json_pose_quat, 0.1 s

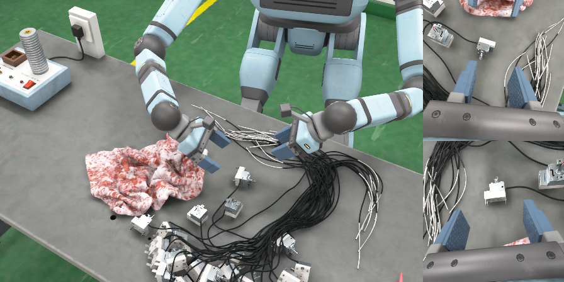R 711 -139 87, 1 78 -63, 100 -5 -5, 80. L 695 22 141, 2 -75 -67, -100 -3 0, 48. Camera 1585 116 1041, -68 -21 -70, -26 97 -4
{"right": {"position": [0.711, -0.139, 0.087], "rotation": [0.313, -0.662, -0.612, -0.299], "gripper": 0.080}, "left": {"position": [0.695, 0.022, 0.141], "rotation": [0.284, 0.656, -0.635, 0.293], "gripper": 0.048}}

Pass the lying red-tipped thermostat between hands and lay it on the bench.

{"right": {"position": [0.711, -0.146, 0.097], "rotation": [0.314, -0.661, -0.612, -0.298]}}
